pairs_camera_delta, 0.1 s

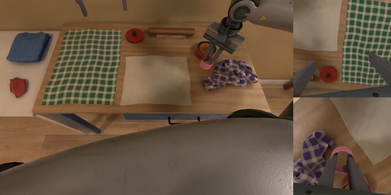R 286 -167 639, 0 41 91, -71 -64 29, 24. L -145 -310 472, 0 41 91, -98 20 -9, 128. Base. Head -13 66. Camera 1469, 0 -40 -92

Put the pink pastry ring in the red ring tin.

R: position x=+17 y=-46 z=+21 rotation rx=+0.4 ry=+0.1 rz=+0.0 grip=+4 | L: position x=+0 y=+0 z=+0 rotation rx=+0.0 ry=+0.0 rz=+0.0
